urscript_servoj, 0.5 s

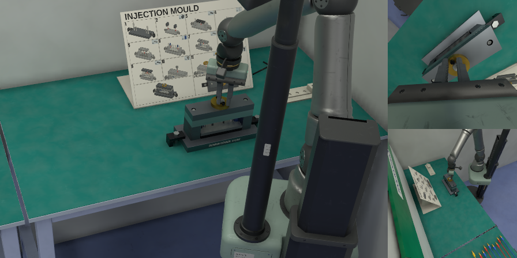R joints -8 14 36 122 -11 47 -125, 349 257 140, 0 0 -100, 8 100 0, 17. Torso joints 469. Base. Camera -1151 245 1173, 79 5 -61, 11 -99 7
servoj([-0.1365, 0.2474, 0.6256, 2.1228, -0.1972, 0.8277, -2.1815])
rq_move(217)
set_torso([0.469])
set_base([0.000, 0.000, 0.0000])

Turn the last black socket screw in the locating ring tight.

servoj([-0.1286, 0.2489, 0.6348, 2.1219, -0.2004, 0.8295, -2.2379])
rq_move(255)
